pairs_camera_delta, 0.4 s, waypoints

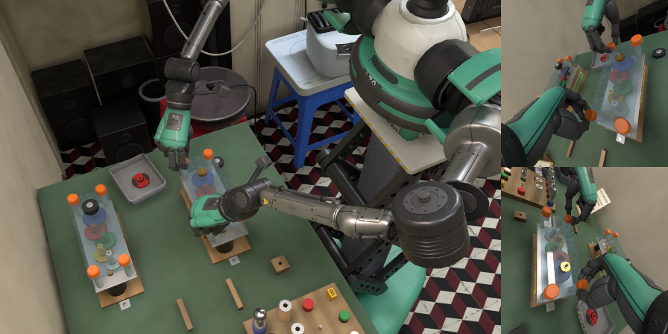R -164 -16 1233, 0 63 78, -23 76 -61, 14, tips 14 32 124, 24 60 124, 6 63 124, -10 41 57, -22 41 51. L -84 136 1109, 0 64 77, 93 28 -23, 7, tips 11 -39 122, 22 -68 126, 6 -55 122, -10 -40 58, -21 -41 52. Base. Camera 1085, 0 -63 -77

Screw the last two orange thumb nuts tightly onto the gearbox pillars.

R: position x=+3 y=-1 z=+0 rotation rx=-0.3 ry=+19.2 rz=+23.0 grip=-14 thumb thumb_x=+3 thumb_y=+17 thumb_z=-5 index index_x=-2 index_y=-7 index_z=-2 middle middle_x=+0 middle_y=-9 middle_z=-4 ring ring_x=+0 ring_y=+2 ring_z=-1 little little_x=+0 little_y=+1 little_z=-1 | L: position x=+4 y=-7 z=+5 rotation rx=+1.0 ry=+19.1 rz=+22.9 grip=+9 thumb thumb_x=+5 thumb_y=+11 thumb_z=+4 index index_x=+2 index_y=+8 index_z=-1 middle middle_x=+0 middle_y=-6 middle_z=+4 ring ring_x=+0 ring_y=+1 ring_z=+8 little little_x=+0 little_y=+1 little_z=+7 | base forward=+0 left=+0 turn_left=+0.0
